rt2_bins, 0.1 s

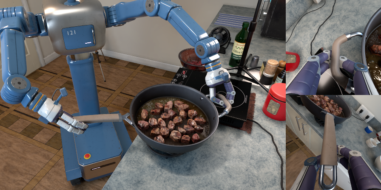R 769 -81 1068, 33 70 -63, 90 -3 43, 0, tips 0 1 141, 12 0 144, -12 -1 143. L 803 469 1039, 58 16 -80, -9 -96 -26, 0, tips 0 7 140, 12 3 144, -12 6 142. Camera 1363 -79 1634, -75 27 -61, 34 94 0

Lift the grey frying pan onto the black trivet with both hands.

0 129 125 117 128 128 128 255 128 128 128 128 128 128 128 128 128 131 125 117 128 128 127 255 128 128 128 128 128 128 128 128 128
